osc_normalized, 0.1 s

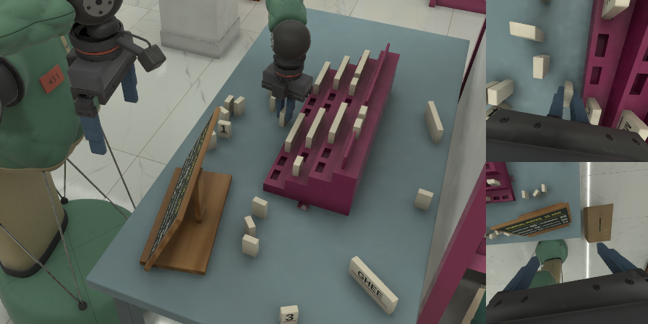R 487 -371 361, 0 0 -100, 0 -100 0, 110. L 675 96 32, 0 0 -100, 95 -31 0, 13. Base. Camera 813 -919 877, -16 69 -70, 97 24 0

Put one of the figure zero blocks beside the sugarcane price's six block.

[0.000, 0.000, 0.000, 0.000, 0.000, 0.000, -1.00, 0.007, -0.001, 0.081, -0.003, -0.011, -0.028, 1.00, 0.000, 0.000, 0.000]
